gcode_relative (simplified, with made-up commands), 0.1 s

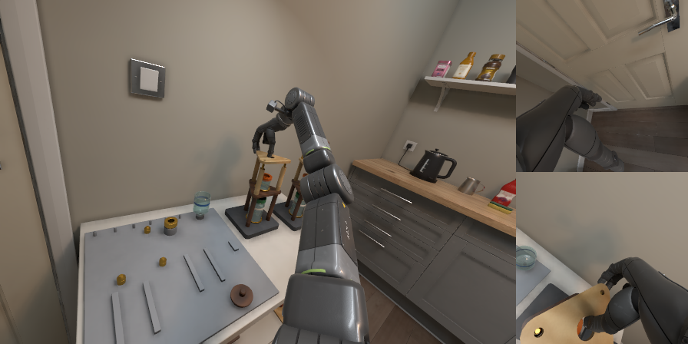R 372 -767 292, -8 2 -100, 90 -43 -8, 54, tips 18 8 125, 21 78 126, 3 77 126, -10 40 66, -22 40 59. L 568 79 383, 0 0 -100, -100 0 0, 96, tips 15 12 123, 21 -106 124, 4 -106 125, -13 -107 122, -28 -104 102. Base. Head -68 17. Camera 161 -90 498, 27 -89 -38, -90 -37 23

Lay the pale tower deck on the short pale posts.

T1 G91 G1 X-1.2 Y0.5 Z-0.3 A-0.6 B-1.2 C0.1 S39.5
